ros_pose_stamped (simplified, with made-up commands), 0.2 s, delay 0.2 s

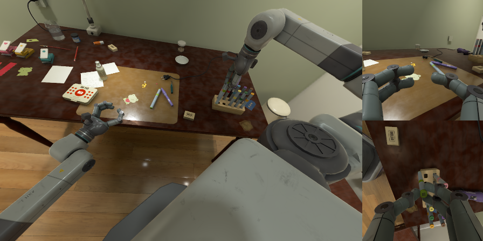R 345 -557 201, 6 -5 -100, 65 -76 8, 3, tips 0 -12 145, 12 10 146, -12 6 146. L 585 -118 87, 37 -93 1, -93 -37 -1, 26, tips 0 22 129, 12 -21 130, -12 -21 130. Camera 166 -53 582, 34 -43 -84, -63 -76 14
right_pose: {position: {x: 0.3453, y: -0.5567, z: 0.2007}, orientation: {x: 0.938, y: 0.346, z: 0.018, w: 0.034}}
right_gripper: {position: 0.0031}
right_thumb: {thumb_x: 0.0000, thumb_y: -0.0118, thumb_z: 0.1450}
right_index: {index_x: 0.0115, index_y: 0.0104, index_z: 0.1465}
right_middle: {middle_x: -0.0115, middle_y: 0.0064, middle_z: 0.1463}
left_pose: {position: {x: 0.5847, y: -0.1177, z: 0.0870}, orientation: {x: 0.581, y: -0.397, z: 0.589, w: 0.398}}
left_gripper: {position: 0.0264}
left_thumb: {thumb_x: 0.0000, thumb_y: 0.0223, thumb_z: 0.1295}
left_index: {index_x: 0.0115, index_y: -0.0213, index_z: 0.1302}
left_middle: {middle_x: -0.0115, middle_y: -0.0210, middle_z: 0.1304}

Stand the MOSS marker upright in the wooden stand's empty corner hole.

right_pose: {position: {x: 0.3354, y: -0.5717, z: 0.2017}, orientation: {x: 0.935, y: 0.351, z: 0.015, w: 0.036}}
right_gripper: {position: 0.0000}
right_thumb: {thumb_x: 0.0000, thumb_y: -0.0049, thumb_z: 0.1420}
right_index: {index_x: 0.0115, index_y: 0.0034, index_z: 0.1438}
right_middle: {middle_x: -0.0115, middle_y: 0.0037, middle_z: 0.1451}
left_pose: {position: {x: 0.5848, y: -0.1178, z: 0.0870}, orientation: {x: 0.581, y: -0.397, z: 0.589, w: 0.398}}
left_index: {index_x: 0.0115, index_y: -0.0208, index_z: 0.1301}
left_middle: {middle_x: -0.0115, middle_y: -0.0205, middle_z: 0.1301}
